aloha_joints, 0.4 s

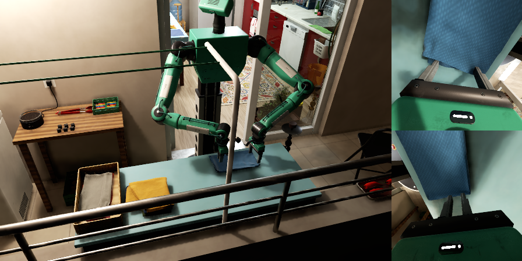R joints 44 26 -68 92 53 -92 -31, 526 -101 882, -7 0 -100, 100 -1 -7, 20. L joints 62 32 -105 95 62 -65 -8, 484 138 820, -3 0 -100, -99 -16 3, 88. Torso joints 809. Base. Camera 1773 -547 2013, -79 19 -58, 23 97 1
[1.074, 0.566, -1.828, 1.664, 1.089, -1.133, -0.146, 0.80, 0.762, 0.450, -1.187, 1.609, 0.917, -1.602, -0.544, 0.19, 0.809, 0.000, 0.000, 0.000]

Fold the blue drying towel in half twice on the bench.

[1.067, 0.562, -1.829, 1.653, 1.085, -1.127, -0.149, 0.80, 0.762, 0.450, -1.187, 1.608, 0.917, -1.602, -0.544, 0.19, 0.809, 0.000, 0.000, 0.000]
